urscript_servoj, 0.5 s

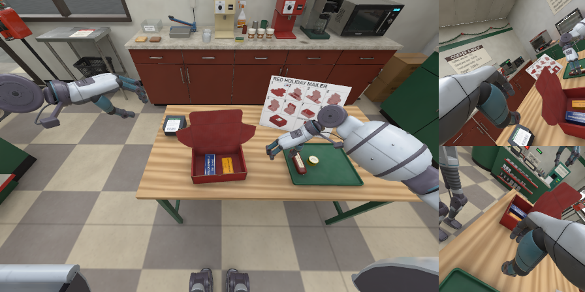R joints 39 60 -35 108 94 -73 -64, 542 -289 125, 5 0 -100, -4 100 0, 67, tips 21 14 153, 30 101 155, 6 101 155. L joints 120 90 -113 126 110 -20 -27, 575 291 381, 36 -35 -86, -60 62 -51, 46, tips 22 -25 153, 30 -91 154, 6 -92 154. Torso joints 542. Base. Head 0 52. Camera 137 0 714, 62 0 -79, 0 -100 0
servoj([0.6872, 1.0479, -0.6156, 1.8841, 1.6454, -1.2722, -1.1218]) # right
rq_move(112) # right
set_thumb([0.021, 0.014, 0.153]) # right
set_index([0.030, 0.101, 0.155]) # right
set_middle([0.006, 0.101, 0.155]) # right
servoj([2.0995, 1.5627, -1.9769, 2.2002, 1.9266, -0.3421, -0.4641]) # left
rq_move(155) # left
set_thumb([0.022, -0.025, 0.153]) # left
set_index([0.030, -0.091, 0.154]) # left
set_middle([0.006, -0.092, 0.154]) # left
set_torso([0.542])
set_base([0.000, 0.000, 0.0000])
set_head([0.0015, 0.9079])

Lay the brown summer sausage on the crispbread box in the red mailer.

servoj([0.6131, 1.1421, -0.5544, 1.7154, 1.7740, -1.3156, -1.3427]) # right
set_thumb([0.022, 0.014, 0.153]) # right
set_index([0.030, 0.102, 0.155]) # right
servoj([2.0996, 1.5624, -1.9768, 2.1997, 1.9258, -0.3431, -0.4634]) # left
rq_move(154) # left
set_index([0.030, -0.092, 0.154]) # left
